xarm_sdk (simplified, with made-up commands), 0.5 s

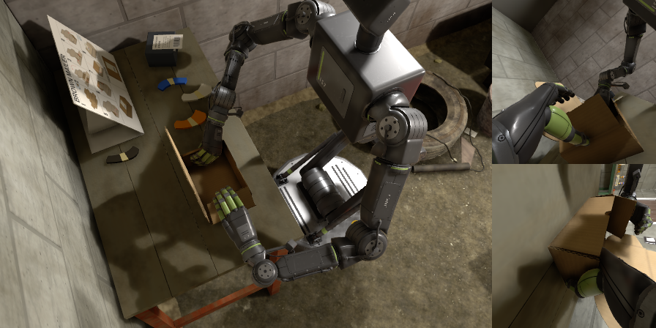R 505 -110 828, 76 -11 -65, 5 99 -10, 5, tips 18 38 124, 20 58 124, 4 57 125, -12 57 121, -27 56 109. L 480 135 922, 4 -86 -51, -3 51 -86, 88, tips 15 3 125, 21 -100 125, 4 -100 125, -13 -100 122, -28 -99 105. Base. Camera 613 589 1995, -18 -45 -87, -91 41 -2
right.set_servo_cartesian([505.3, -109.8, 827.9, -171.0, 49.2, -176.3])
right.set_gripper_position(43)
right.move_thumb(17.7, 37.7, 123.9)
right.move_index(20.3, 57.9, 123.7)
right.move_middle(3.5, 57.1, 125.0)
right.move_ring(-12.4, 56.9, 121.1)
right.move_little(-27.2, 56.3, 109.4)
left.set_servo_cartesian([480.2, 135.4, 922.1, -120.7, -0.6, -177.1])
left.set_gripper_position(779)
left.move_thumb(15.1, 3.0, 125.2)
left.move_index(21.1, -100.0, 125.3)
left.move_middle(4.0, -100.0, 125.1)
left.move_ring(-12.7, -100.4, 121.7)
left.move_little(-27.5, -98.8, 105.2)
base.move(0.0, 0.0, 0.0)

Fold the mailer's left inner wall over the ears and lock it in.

right.set_servo_cartesian([505.2, -111.2, 821.3, -170.7, 49.6, -176.3])
right.set_gripper_position(0)
right.move_thumb(20.9, 52.7, 118.0)
right.move_index(20.3, 54.5, 122.6)
right.move_middle(3.9, 52.1, 123.0)
right.move_ring(-12.0, 55.6, 120.8)
left.set_servo_cartesian([481.0, 114.2, 932.2, -118.4, -0.9, -176.9])
left.set_gripper_position(769)
left.move_thumb(15.3, 2.2, 124.8)
left.move_index(21.1, -99.4, 125.8)
left.move_middle(4.0, -100.2, 125.1)
left.move_ring(-12.7, -101.1, 122.0)
left.move_little(-27.0, -100.1, 104.6)
base.move(0.1, -0.1, 0.0)
